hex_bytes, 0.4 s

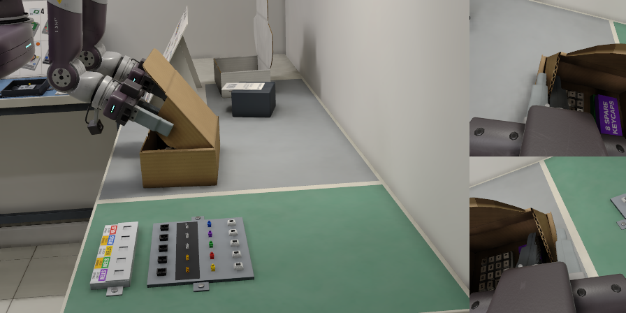R -154 379 1207, 87 50 -5, -9 5 -100, 24. L -151 380 1419, 86 50 2, 5 -4 -100, 6. Base. Camera 513, -1 35 94, 100 4 0

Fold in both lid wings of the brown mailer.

81B81F72880A7F07F8BDC8008008008097FB807FFF800800800
